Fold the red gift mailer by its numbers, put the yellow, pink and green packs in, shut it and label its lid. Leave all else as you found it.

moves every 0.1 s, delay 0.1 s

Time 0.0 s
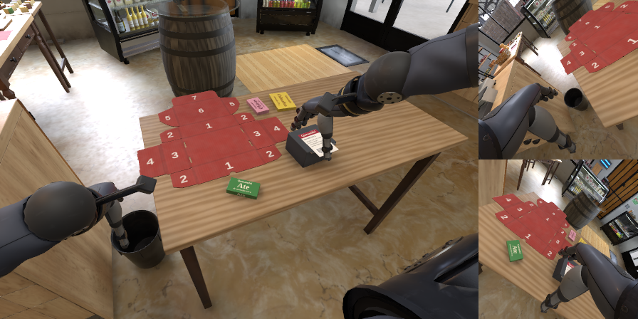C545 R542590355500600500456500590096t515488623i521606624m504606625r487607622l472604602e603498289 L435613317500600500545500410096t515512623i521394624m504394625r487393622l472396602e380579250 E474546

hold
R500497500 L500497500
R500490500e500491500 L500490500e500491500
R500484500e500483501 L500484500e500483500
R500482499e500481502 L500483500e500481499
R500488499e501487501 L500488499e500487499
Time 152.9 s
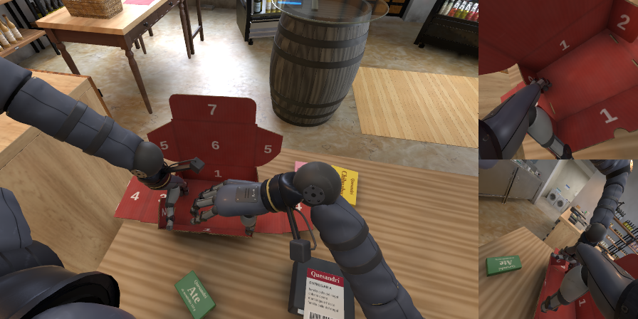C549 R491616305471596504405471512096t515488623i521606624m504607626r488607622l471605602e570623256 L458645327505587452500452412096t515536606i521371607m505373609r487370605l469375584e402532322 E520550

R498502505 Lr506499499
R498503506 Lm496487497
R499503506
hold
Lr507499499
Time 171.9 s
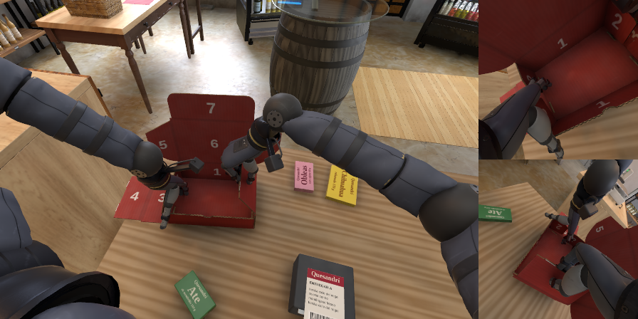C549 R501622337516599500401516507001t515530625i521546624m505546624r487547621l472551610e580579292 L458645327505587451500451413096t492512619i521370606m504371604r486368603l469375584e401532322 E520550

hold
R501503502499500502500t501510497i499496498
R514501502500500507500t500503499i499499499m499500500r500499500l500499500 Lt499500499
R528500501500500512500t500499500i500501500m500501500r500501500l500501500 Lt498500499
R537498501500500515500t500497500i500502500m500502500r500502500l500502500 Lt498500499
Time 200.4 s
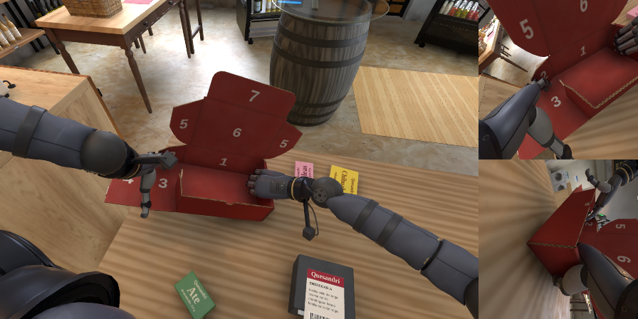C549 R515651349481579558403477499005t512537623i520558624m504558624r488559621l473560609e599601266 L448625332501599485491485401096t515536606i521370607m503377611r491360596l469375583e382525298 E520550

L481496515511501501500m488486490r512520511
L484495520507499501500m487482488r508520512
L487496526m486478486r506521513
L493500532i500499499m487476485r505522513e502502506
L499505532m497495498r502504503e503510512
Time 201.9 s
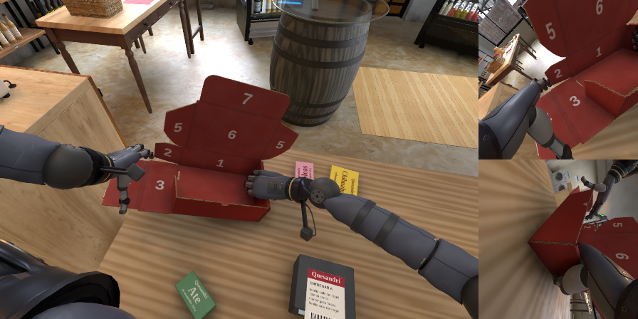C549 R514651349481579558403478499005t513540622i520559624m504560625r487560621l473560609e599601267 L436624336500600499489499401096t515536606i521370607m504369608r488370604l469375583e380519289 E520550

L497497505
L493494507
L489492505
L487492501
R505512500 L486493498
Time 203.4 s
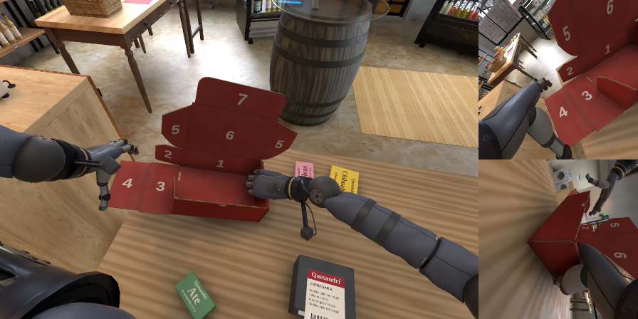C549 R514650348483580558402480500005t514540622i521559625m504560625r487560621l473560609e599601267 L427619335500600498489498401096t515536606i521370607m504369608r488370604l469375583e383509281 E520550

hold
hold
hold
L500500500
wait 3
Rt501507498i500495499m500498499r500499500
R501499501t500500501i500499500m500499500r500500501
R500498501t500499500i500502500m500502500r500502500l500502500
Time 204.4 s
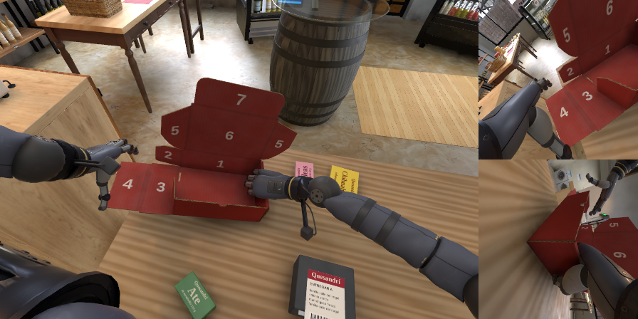C549 R514650349484580558402480500006t513538623i521559625m504560625r487560621l473560609e599600267 L427619335500600498489498401096t515536606i521370607m504369608r488370604l469375583e383509281 E520550

R500497500t500498500i500503500m500503500r500503500l500503500 L501500500
R498496499500499500500t501498499i500505500m500504500r500504499l500503500
R497495500499499500500t501492500i500509500m500508500r500508500l500510500 L500500499
R496495500499499500500t502481500i500517500m500515500r500511500l500517500
R496496500499498500500t502472500i500523500m500522500r500516501l498526499
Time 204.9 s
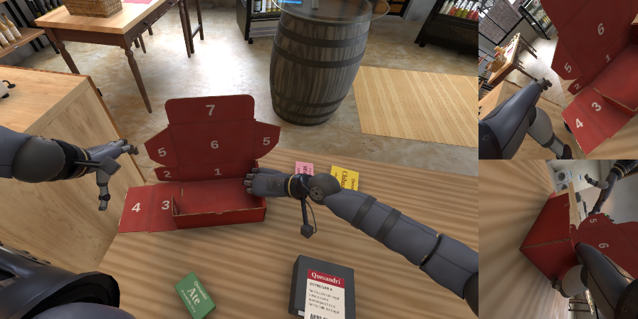C549 R513648348483581557402481499027t514527623i521570625m504569625r487569621l473573610e599599268 L427619335500600498489498401096t515536606i521370607m504369608r488370604l469375583e382509281 E520550

R496496500t501477501i500519501m500520501r500520500l500519499
R497496500499499499500m500512500r500515500
R496495499499498499500m500505500r500509500
R495492499498498499500
R495484500493498498500
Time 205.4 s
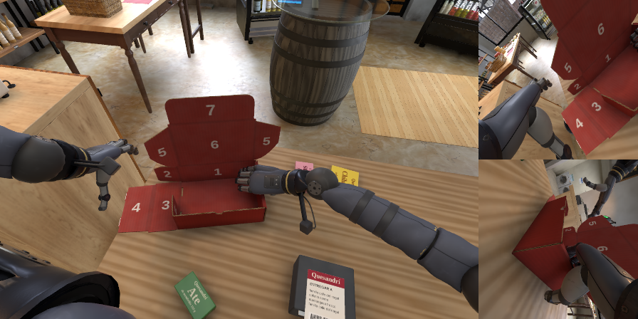C549 R511645348483582554402482496070t515504624i521589626m504589625r487589622l473591608e598598270 L427619335500600498489498401096t515536606i521370607m504369608r488370604l469375583e382509281 E520550

R496475500488498496500
R497470499485498496500
R497468499484498495500
R498467499483498495500
R499469499484499496500
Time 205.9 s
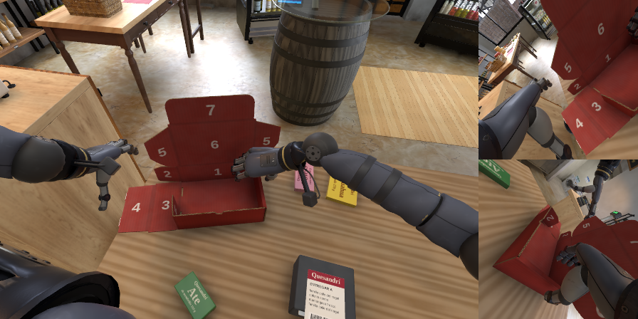C549 R509630347488595529401489496070t515504624i521589626m504589625r487590622l473591608e595585281 L427619335500600498489498401096t515536606i521370607m504369608r488370604l469375583e382509281 E520550

R499481499490499497500
hold
R501500500499500500500
hold
R500500500
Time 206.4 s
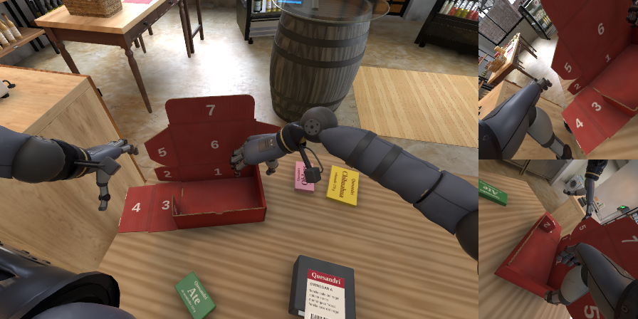C549 R509625346490597520400491496070t515504624i521589626m504589625r487590622l473591608e593581284 L427619335500600498489498401096t515536606i521370607m504369608r488370604l469375583e382509281 E520550

hold
hold
R499500499
R499500498
hold
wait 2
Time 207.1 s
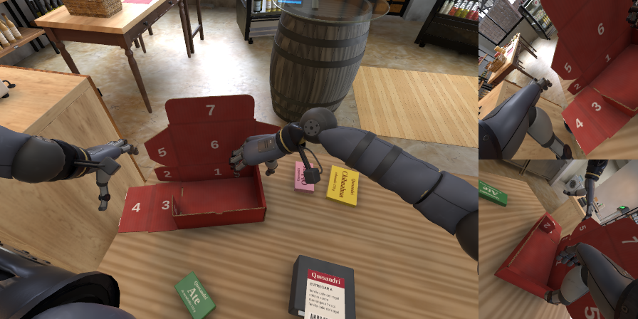C549 R509625346490597520400491496070t515504624i521589626m504589625r487590622l473591608e593581284 L427619335500600498489498401096t515536606i521370607m504369608r488370604l469375583e382509281 E520550

R501496500e502493500 L500496500e501495500
R501488500e502485501 L500488500e501488500
R500480500e501480500 L500480500e501480500
R500476499e500478500 L501476499e501476499
R500475499e501477500 L500475499e502475498
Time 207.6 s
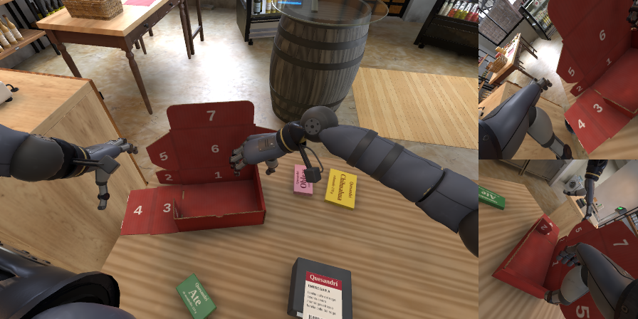C549 R509624346490597520400491496070t515504624i521589626m504589625r487590622l473591608e593580284 L427618335500600498489498401096t515536606i521370607m504369608r488370604l469375583e383507280 E520550

R500478500e501478500 L500477500e501477499
R500483500e500481499 L500483500e498484502
R500492500e499488499 L500492500e496493504
Re500496499
hold
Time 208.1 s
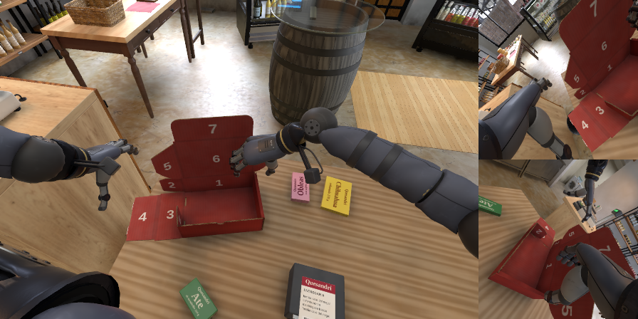C549 R509626346490597520400491496070t515504624i521589626m504589625r487590622l473591608e593580284 L427619335500600498489498401096t515536606i521370607m504369608r488370604l469375583e383509281 E520550

hold
R501498500
hold
R501499500 B500500501
R501500500 L499500500 B500500503
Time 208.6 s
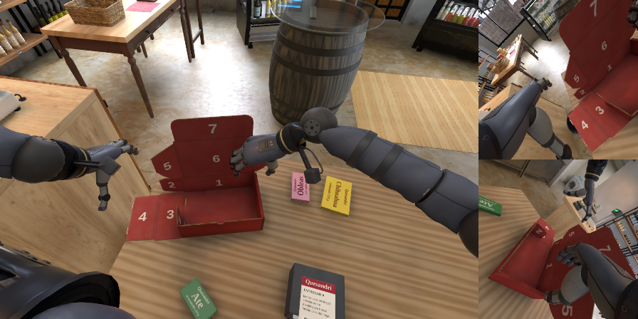C549 R509625346490597520400491496070t515504624i521589626m504589625r487590622l473591608e594580284 L427619335500600498489498401096t515536606i521370607m504369608r488370604l469375583e383508281 E520550

R502500500500501500500 L498500499 B500500505
R503500499 L497500498500499500500 B500500507
R504500499500501500500 L497500497 B500500509
R505500499500501500500 L497499497 B500500511
R507500499500502500500 L497499498500499500500 B500500512
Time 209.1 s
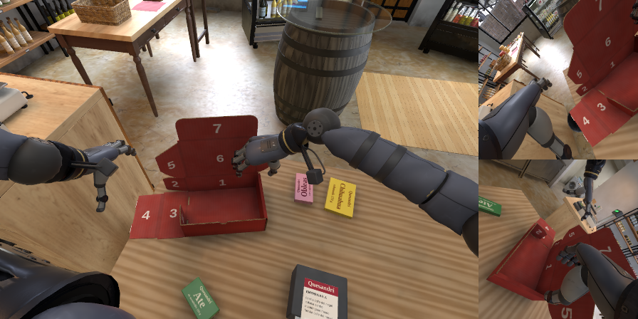C549 R511625346491597520400491498070t515504624i521589626m504589625r487590622l473591608e595580283 L426619334500600498490498401096t515536606i521370607m504369608r488370604l469375583e382508279 E520550

R509500498500502500500 L497500498 B500500514
R510500498500502500500 L497500498500499500500 B500500515
R512499498500503500500 L497500498 B500500517
R513499498500503500500 L497500498 B500500518
R514500498500503500500 L497500498500499500500 B500500520
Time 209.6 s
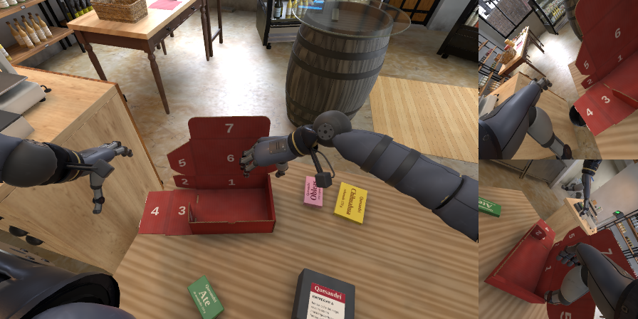C549 R517625345492597521400491503070t515504624i521589626m504589625r487590622l473591608e600580280 L424619333500600498491498400096t515536606i521370607m504369608r488370604l469375583e382508278 E520550

R515500497500503500500 L497499498 B500500521
R517500496500504500500 B500500522
R517500496500504500500 L499500499 B500500522
R518500495500504500500 L499500499 B500500523
R519500495500505500500 L498500499500499500500 B500500524
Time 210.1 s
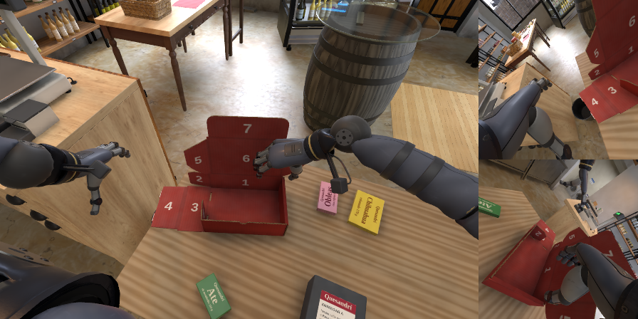C549 R526625343493597522401491510070t515504624i521589626m504589625r487590622l473591608e607580275 L423619332500600498492498400096t515536606i521370607m504369608r488370604l469375583e382507277 E520550

R519500495500505500500 B500500524
R519499494500504500500 B500500524
R520500494500505500500 B500500524
R520500493500505500500 L500500499 B500500524
R520500493500505500500 B500500523
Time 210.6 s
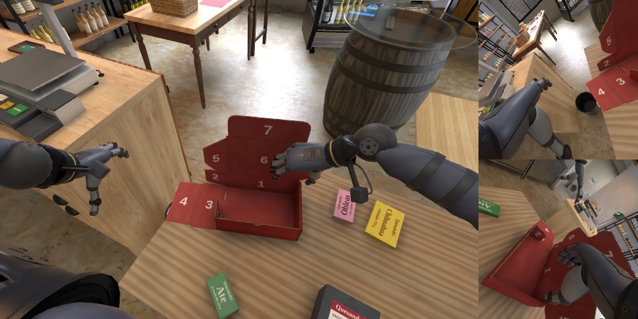C549 R537625339495597522402491519070t515504624i521589626m504589625r487590622l473591608e615579267 L423619332500600498493498400096t515536606i521370607m504369608r488370604l469375583e382507276 E520550

R520500493500505500500 L500499500 B500500523
R519500492500504500500 L501499501 B500500522
R518500492500504500500 L501500501 B500500521
R517500492499504500500 L502500501500501500500 B500500520
R517500493499504500500 L502500501 B500500519
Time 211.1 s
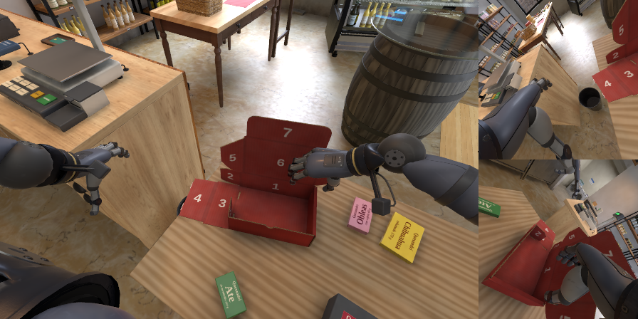C549 R547625335497597522404491527070t515504624i521589626m504589625r487590622l473591608e621578258 L423619332500600498492498400096t515536606i521370607m504369608r488370604l469375583e382507277 E520550

R516500493500504500500 L502500501 B500500518
R515500493500504500500 L502500501 B500500516
R514500493500504500500 L502500501500501500500 B500500515
R513500493500503500500 L503500501 B500500513
R511500493500503500500 L503500502 B500500511
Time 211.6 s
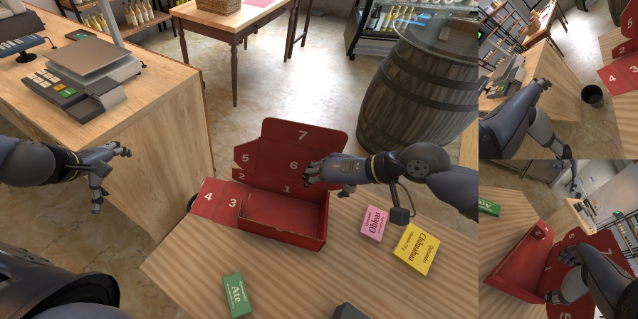C549 R555625332498597523407490534070t515504624i521589626m504589625r487590622l473591608e626577251 L424619333500600498491498400096t515536606i521370607m504369608r488370604l469375583e382508278 E520550

R510500494500503500500 L504500502500501500500 B500500509
R509500495 L503500502 B500500507
R507499496500501500500 L503500502 B500500506
R506499497500502500500 L503500502500501500500
R504500498 L504500502
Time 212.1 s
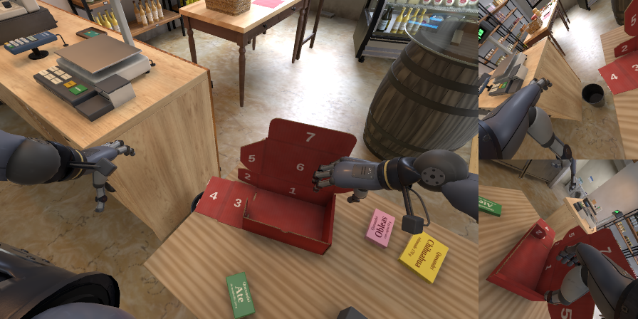C549 R560625329499597523408490538070t515504624i521589626m504589625r487590622l473591608e628576246 L426619334500600498490498401096t515536606i521370607m504369608r488370604l469375583e382508280 E520550

R504501498 L504500502
R503500498500501500500 L503499502500501500500
R502500499 L502499501
hold
hold
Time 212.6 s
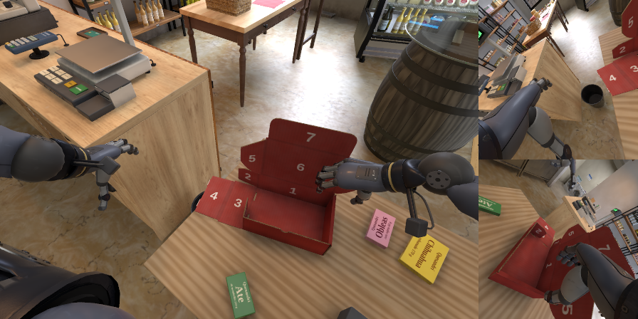C549 R561625328500597523409490539070t515504624i521589626m504589625r487590622l473591608e628576245 L427619335500600498489498401096t515536606i521370607m504369608r488370604l469375583e382509281 E520550

hold
E493501
E471503
E444506
E426507
E430507
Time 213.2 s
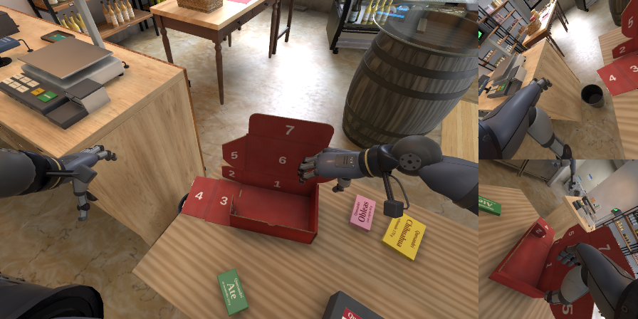C550 R542625338495597522403490522070t515504624i521589626m504589625r487590622l473591608e624575269 L410618320501600498507498400096t515536606i521370607m504369608r488370604l469375583e375508258 E509551

E453505
hold
hold
hold
hold
